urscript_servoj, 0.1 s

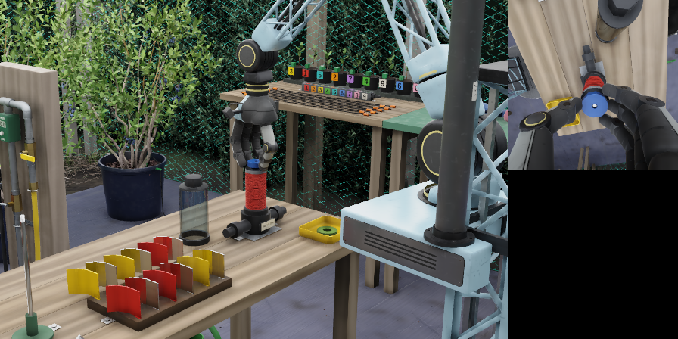R joints 8 26 12 111 -7 44 16, 662 17 204, 0 1 -100, 99 -14 -1, 40, tips 0 -30 175, 30 23 177, 0 33 178, -30 22 177. Torso joints 512. Camera -770 1302 745, 72 -64 -28, -66 -75 0
servoj([0.1475, 0.4530, 0.2144, 1.9349, -0.1267, 0.7709, 0.2778])
rq_move(188)
set_thumb([0.000, -0.030, 0.175])
set_index([0.030, 0.023, 0.177])
set_middle([0.000, 0.033, 0.178])
set_ring([-0.030, 0.022, 0.177])
set_torso([0.512])

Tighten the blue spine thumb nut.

servoj([0.0615, 0.4468, 0.1117, 1.9342, -0.0635, 0.7687, 0.6343])
rq_move(213)
set_thumb([0.000, -0.020, 0.172])
set_middle([0.000, 0.020, 0.175])
